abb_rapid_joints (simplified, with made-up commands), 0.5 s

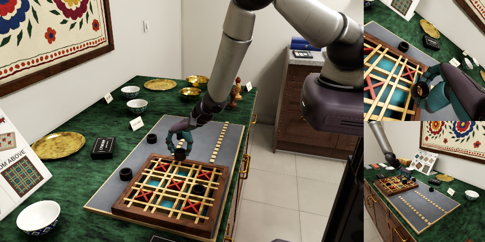R joints -37 64 -25 111 1 -23 40, 525 86 105, 0 0 -100, 99 -15 0, 38, tips 15 19 124, 24 72 125, 6 72 125, -10 42 56, -22 42 51. Torso joints 885. Base. Camera 256 861 643, 28 -84 -46, -95 -32 -1
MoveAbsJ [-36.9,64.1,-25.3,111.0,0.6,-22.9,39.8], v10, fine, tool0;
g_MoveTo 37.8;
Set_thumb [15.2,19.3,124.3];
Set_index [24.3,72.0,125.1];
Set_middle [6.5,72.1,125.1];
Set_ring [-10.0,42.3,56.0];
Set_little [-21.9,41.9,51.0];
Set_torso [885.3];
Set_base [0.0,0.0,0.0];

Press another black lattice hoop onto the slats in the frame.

MoveAbsJ [-43.9,68.5,-25.5,110.5,7.8,-23.5,40.7], v100, fine, tool0;
g_MoveTo 22.8;
Set_thumb [16.8,39.5,119.5];
Set_index [22.9,62.5,123.2];
Set_middle [6.3,61.4,122.0];
Set_ring [-10.5,41.8,56.5];
Set_little [-21.3,41.1,51.7];
Set_base [0.0,0.2,0.0];
